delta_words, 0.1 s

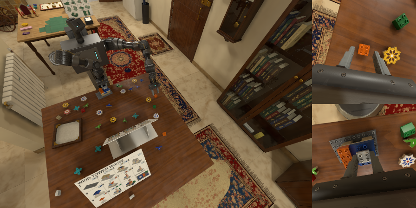R -492 1069 906, 0 100 0, 82 1 58, 31. L 47 1101 871, 20 94 -28, -82 0 -58, 48. Base. Camera 1156, 4 83 55, 100 -5 0

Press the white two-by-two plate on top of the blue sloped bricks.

R left 1 down 2 close 31 L right 0 tipaway 0 B500500500
